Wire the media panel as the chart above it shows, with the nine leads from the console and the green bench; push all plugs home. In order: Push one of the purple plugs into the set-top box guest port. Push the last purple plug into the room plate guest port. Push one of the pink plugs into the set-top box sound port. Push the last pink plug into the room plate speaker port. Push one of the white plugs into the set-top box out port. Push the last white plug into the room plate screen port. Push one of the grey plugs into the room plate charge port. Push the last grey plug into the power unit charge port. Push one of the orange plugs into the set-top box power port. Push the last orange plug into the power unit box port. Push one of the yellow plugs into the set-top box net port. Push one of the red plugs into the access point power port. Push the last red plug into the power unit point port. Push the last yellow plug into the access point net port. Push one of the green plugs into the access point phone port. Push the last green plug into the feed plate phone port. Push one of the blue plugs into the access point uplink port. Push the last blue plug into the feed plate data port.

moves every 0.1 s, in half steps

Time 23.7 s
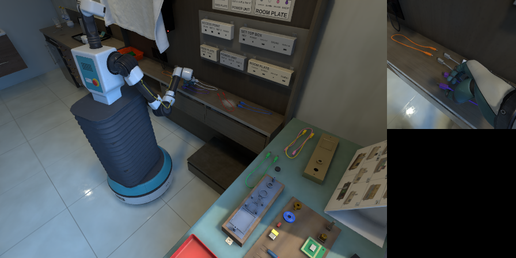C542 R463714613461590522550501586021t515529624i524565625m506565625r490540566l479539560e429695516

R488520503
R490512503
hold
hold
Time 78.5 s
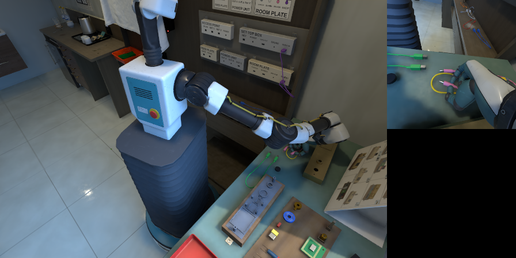C542 R604707423466592479457504590000t518534607i519554608m507545563r490543557l478541552e562636391

Rt500511494i502488493
Rt501512493i503487492
R496500500502500502500t500511494i502489493r500500501l500500501
R494500501509500505500t500506497i501497496m500499504r500498503l501498502
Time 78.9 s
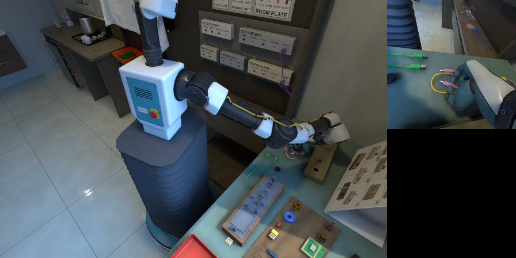C542 R604707423465592481457502590000t519534606i520554608m507545563r490543557l478542551e562637392

R494500501513500509500t499500500i499505499m500498508r500498505l501499504
R492500503515500508500t499497501i499508500m500500507r500498508l501498504
R493500505511500507500i498508501m500500506
R492500503506500503500t499497501i499506501m500500504r500500504l500500502
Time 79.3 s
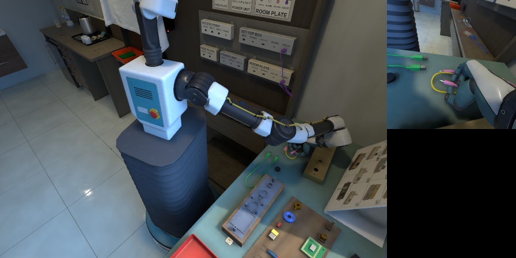C542 R604707424460591488457493590004t519533606i518561608m507544571r490540564l478540556e563638396

Rt498497501i499502500r500500502l500500502
hold
Ri500499499l500500502
Rt497498502i500499500
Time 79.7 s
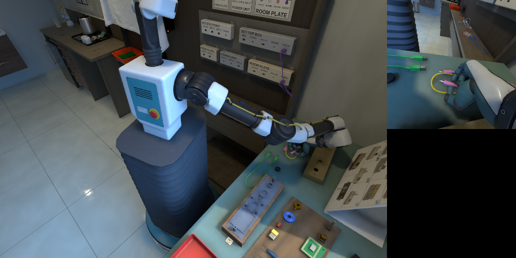C542 R604707424460591489457492590006t519532605i518563608m507543574r490540566l478540558e563638397

Rt498503502i501495500l501499502
Rt499503501
Rt499503501i501495500
Rt499503500i500495500
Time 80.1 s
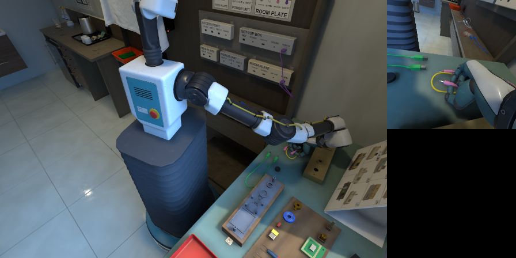C542 R604707423460591489457492590001t519534606i519558608m507543574r490540566l479539560e563638397

Ri500495500
Rt499498500i500499499
Rt499502499i501496498m500500499r500500499l500500499
Rt499505498i501494496m500500497r500500497l500500497
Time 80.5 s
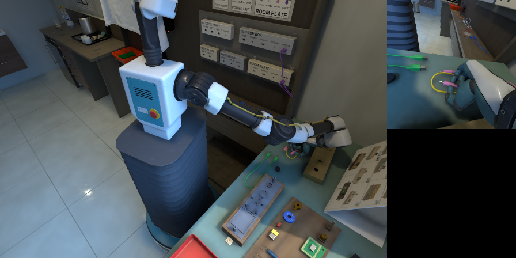C542 R604707424460591489457492590001t519534605i519556608m507543574r490540566l479539560e563638397

R492498503t499507498i501493497l501500497
R492490503m500500497r500500497
R494480503m500500497r500500497l501501497
R498464502i501494497m500500497
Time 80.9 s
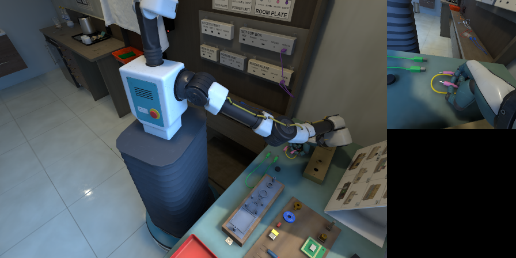C542 R603706424460591489457492590000t518534606i519555608m507543570r490540562l479539556e563638395

R500452500t500505498i501495498m500500497r500500497l500500498
R500450500t500503499i500497499m500500497r500501497l500500498
R498454500m500501498r500501498l500501499
R498470502r500502499
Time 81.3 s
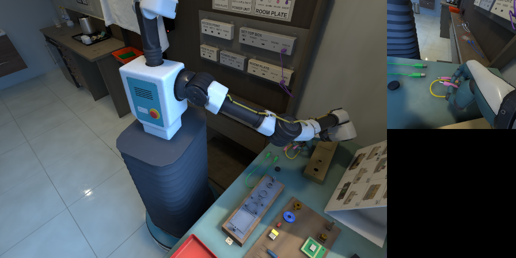C542 R604697424460591489457492590000t517534607i519555609m507544566r490540559l479540553e564632390

Ri501497498
hold
hold
hold
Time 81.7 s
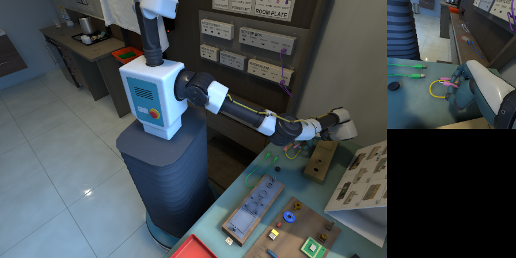C542 R605696424460591489457492590000t517534607i519555608m507544566r491542559l479541553e564631390

R512476513487506493500t501506497i501495497m500500501
R529456529472514487500t501508496i501493496m500500499r499501499l500500499
R545434543463524480500t501509496i501492496r499501498l500501499
R552426550459530474500t501508496i501493496m500501498l500501498
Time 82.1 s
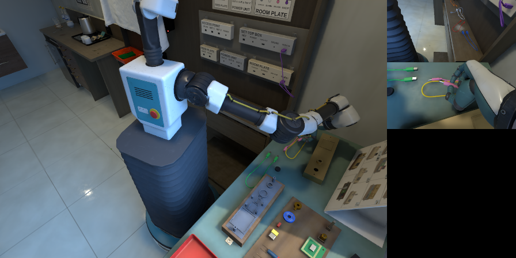C542 R612688430467591476468513594000t518535606i519555608m507544565r490542557l478541552e566628391

R556416552462538470500m500501498r500501498
R552412552469544471500i502492495
R550412547475548471500t501510495i502490494
R545416545479552472500t501511494i502489493
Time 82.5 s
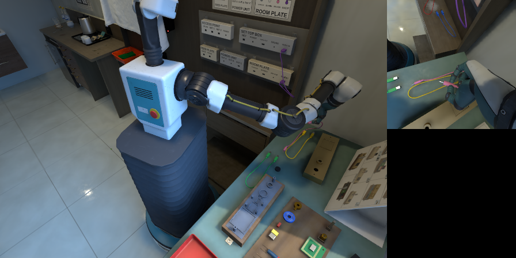C542 R624670440475590465503537593000t518535606i520555608m507545563r490543556l478542551e568626396

R543418539483554474500t501513493i501488492
R538424534487556475500t501514492i502486491
R537430528489556473500t501516491i503485490
R537436520489554471500m500500499
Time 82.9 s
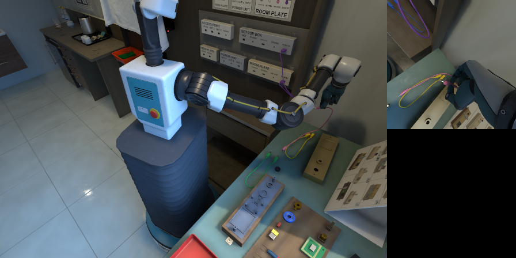C542 R632657446477591465541541582000t518535606i519555608m507545563r490543556l478542551e570627404

R536440512488552469500
R537442504486550465500
R534438496483546460500
R531432490483540456500
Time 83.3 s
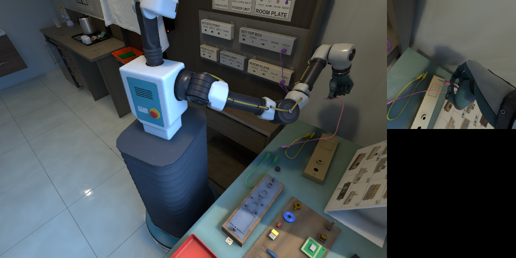C542 R642644447489592463578531554000t518535606i519555608m507545562r490543556l478542551e570630413

R524422483482536452500
R520416480482534450500
R512408479482532448500
R503402477482530448500
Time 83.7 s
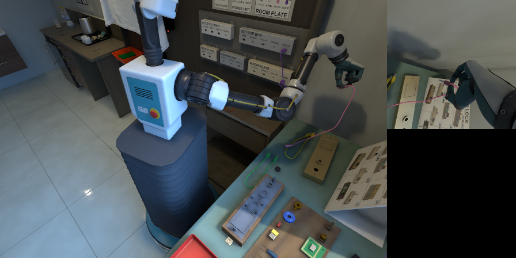C542 R647626443511588453595504530000t518535606i519555608m507545562r490543556l478542551e569631420

R493394477484528445500
R485390476486526445500
R473386475488526445500
R463384472490526445500
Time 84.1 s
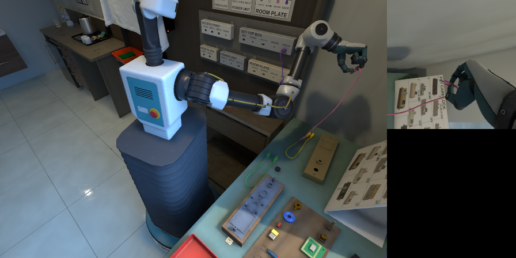C542 R644603438533575442594468512000t518535606i519555608m507545562r490543556l478542551e569632425

R451384473489526443500
R441386475489526443500
R431392476492526445500
R423398475492526447500
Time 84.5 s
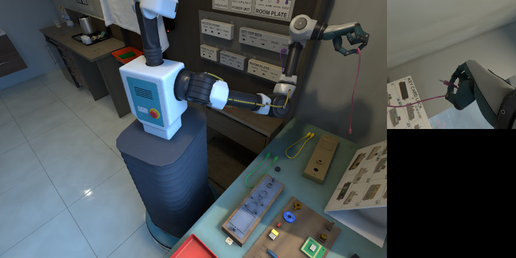C542 R633580432547555432575434499000t518535606i519555608m507545562r490543556l478542551e568633428

R414402474494526446500
R406408474494526448500
R399416475494524448500
R397426478496524450500
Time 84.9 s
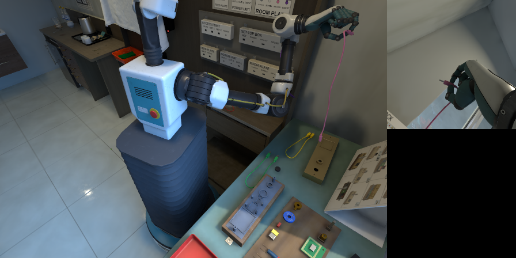C542 R614562427552535422545411490000t518535606i519555608m507545562r490543556l478542551e568633430

R407440480497522458500
R424454485496518468500
R455472493498510480500
R482486498
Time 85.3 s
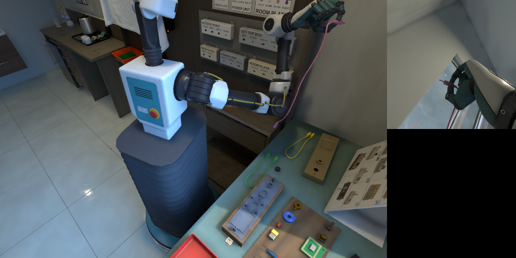C542 R601554424550524417525404487000t518535606i519555608m507545562r490543556l478542551e567633430

R496494500498502500500t501514492i502487491
Rt500509495i501491494
Rt500507496i501493495
hold
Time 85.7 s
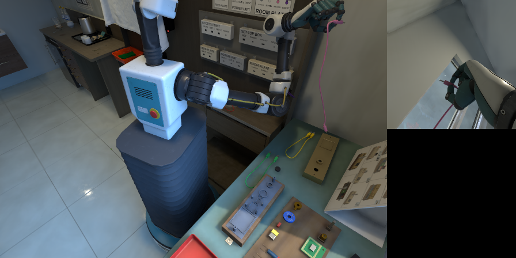C542 R601554424549524416525404487000t518535606i519555608m507545562r490543556l478542551e567633431

hold
hold
hold
hold
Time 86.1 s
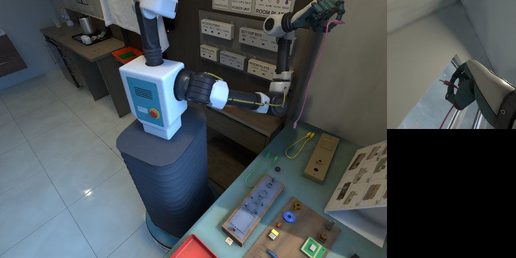C542 R601554424549524416526404488000t518535606i519555608m507545562r490543556l478542551e567633431

hold
hold
hold
hold
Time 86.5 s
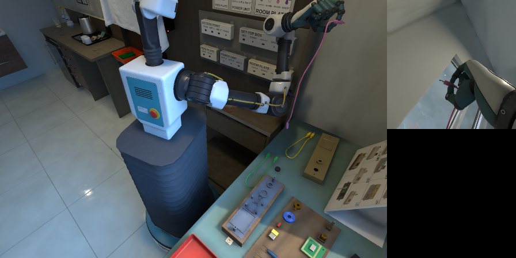C542 R601554424549524416526404488000t518535606i519555608m507545562r490543556l478542551e567633431

hold
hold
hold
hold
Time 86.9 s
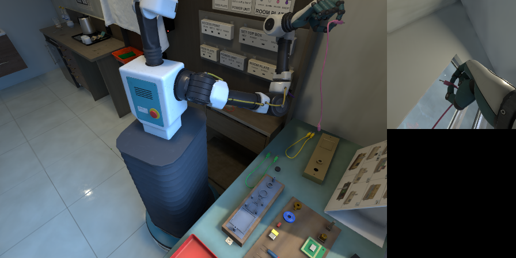C542 R601554424549524416526404488000t518535606i519555608m507545562r490543556l478542551e567633431

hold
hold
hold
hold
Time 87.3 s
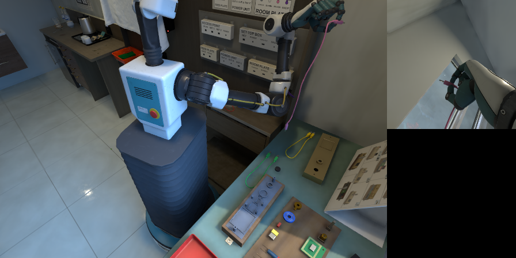C542 R601554424549524416526404488000t518535606i519555608m507545562r490543556l478542551e567633431

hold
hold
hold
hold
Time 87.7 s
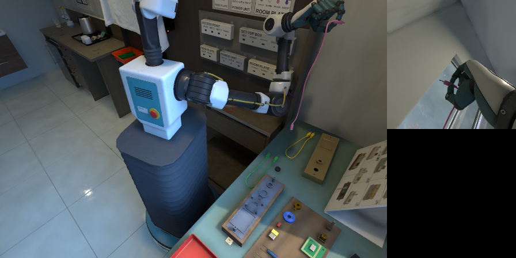C542 R601554424549524416526404488000t518535606i519555608m507545562r490543556l478542551e567633431

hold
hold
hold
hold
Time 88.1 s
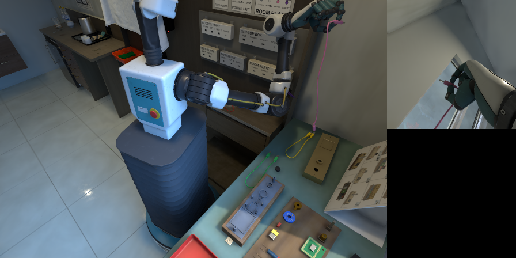C542 R601554424549524416526404488000t518535606i519555608m507545562r490543556l478542551e567633431

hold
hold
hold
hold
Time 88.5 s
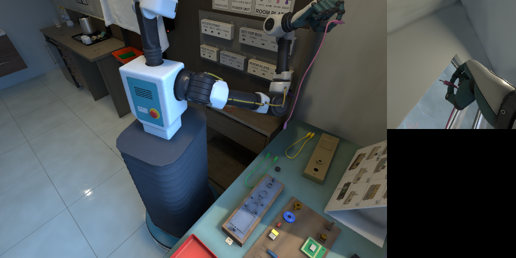C542 R601554424549524416526404488000t518535606i519555608m507545562r490543556l478542551e567633431

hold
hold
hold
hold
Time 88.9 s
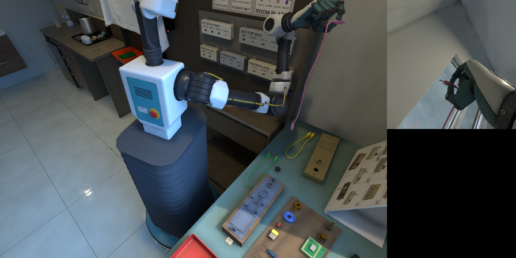C542 R601554424549524416526404488000t518535606i519555608m507545562r490543556l478542551e567633431

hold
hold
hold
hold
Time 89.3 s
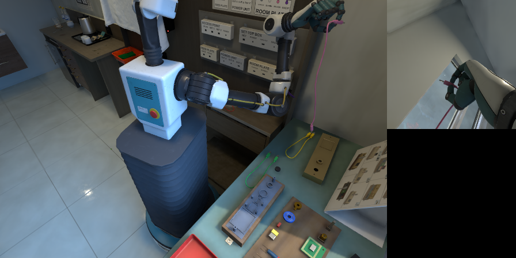C542 R601554424549524416526404488000t518535606i519555608m507545562r490543556l478542551e567633431

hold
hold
B501502500
B503510500
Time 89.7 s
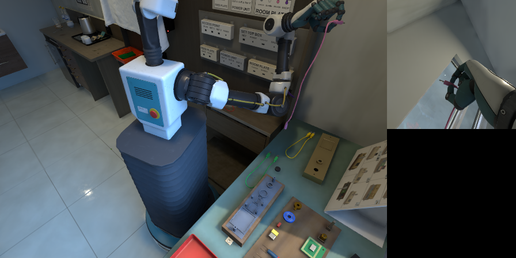C542 R601554424549524416526404487000t518535606i519555608m507545562r490543556l478542551e567633431

B506521501
B509533501
B512542501
R491494507 B514551501
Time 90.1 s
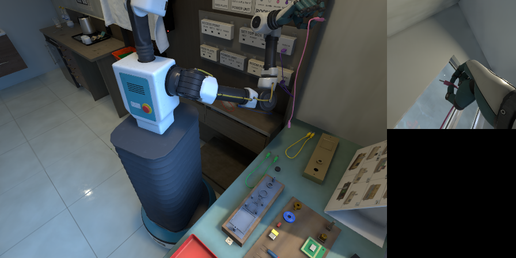C542 R589554436549524416525404488000t518535606i519555608m507545562r490543556l478542551e557634442

B516557501
B517560502
B518562502
B517561501
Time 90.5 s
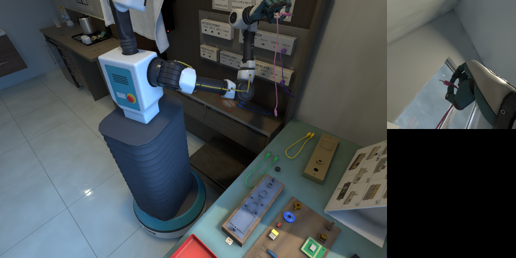C542 R569554456549524416526404488000t518535606i519555608m507545562r490543556l478542551e538633460

B516557501
B514551502
B512543501
B510534501
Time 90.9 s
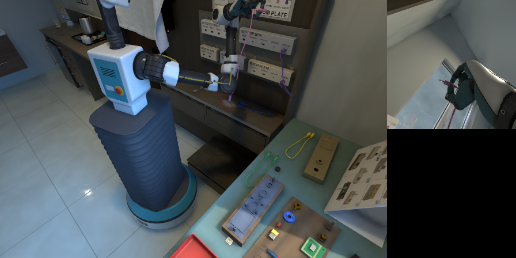C542 R555554471550524417526404488000t518535606i519555608m507545562r490543556l478542551e522633476

B507523501
B503511500
hold
hold
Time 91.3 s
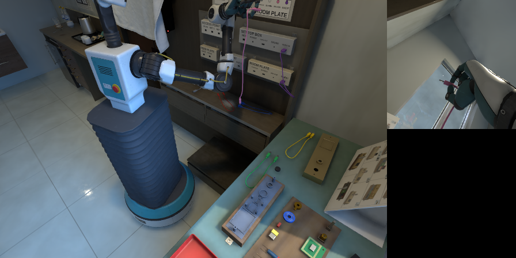C542 R550554475550524417526404488000t518535606i519555608m507545562r490543556l478542551e517633480

hold
hold
hold
hold
